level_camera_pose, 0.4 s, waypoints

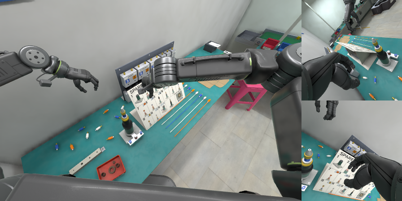R -10 376 335, 0 100 0, -44 0 90, 28, tips 12 19 104, 20 59 105, 6 60 105, -8 34 56, -18 33 50. L -278 375 356, 0 100 1, -90 0 -43, 31, tips 12 -17 104, 20 -61 105, 5 -61 105, -9 -34 55, -18 -32 50. Base. Head 4 52. Camera 702, 0 79 61, 100 0 0
R497594334500600500456500590028t500500500i500500500m500500500r500500500l500500500 L430594339500600501410500457031t500500500i500500500m500500500r500500500l500500500 B500500500 E500500

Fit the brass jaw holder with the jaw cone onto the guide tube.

done
